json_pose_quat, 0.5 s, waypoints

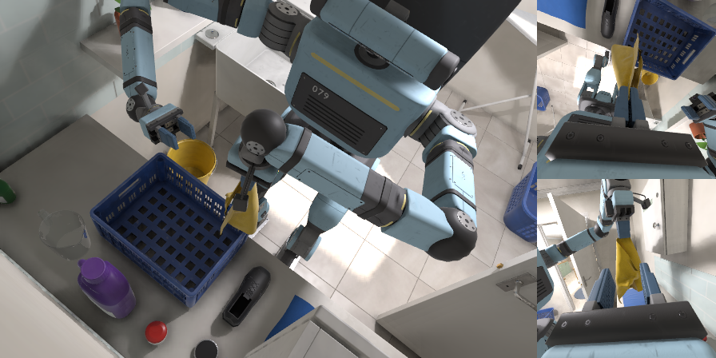R 531 -239 1373, 17 93 34, 98 -18 0, 40. L 560 -30 1447, -5 0 -100, 17 -99 -1, 2. Camera 935 116 2107, -52 -15 -84, -56 80 20
{"right": {"position": [0.531, -0.239, 1.373], "rotation": [0.525, -0.440, -0.369, -0.628], "gripper": 0.040}, "left": {"position": [0.560, -0.030, 1.447], "rotation": [0.002, -0.996, -0.086, 0.027], "gripper": 0.002}}

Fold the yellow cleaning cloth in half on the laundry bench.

{"left": {"rotation": [0.002, -0.996, -0.085, 0.027], "gripper": 0.000}}
